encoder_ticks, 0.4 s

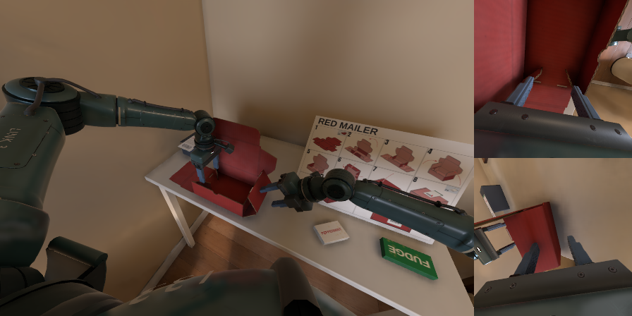R joints 66 40 -84 108 79 -42 76, 441 3 73, 16 70 -70, -16 -68 -71, 56. L joints 103 42 -120 93 99 -69 -57, 490 239 75, 0 2 -100, -97 24 1, 75. Torso joints 351. Base. Camera 109 22 508, 73 21 -65, 27 -96 0
2795,2498,1090,3275,2949,1573,2917,56,3221,2531,677,3111,3169,1261,1397,75,351,0,0,2048

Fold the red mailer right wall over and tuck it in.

2811,2418,1095,3228,2921,1549,2962,58,3205,2530,674,3107,3168,1280,1396,75,350,0,0,2048
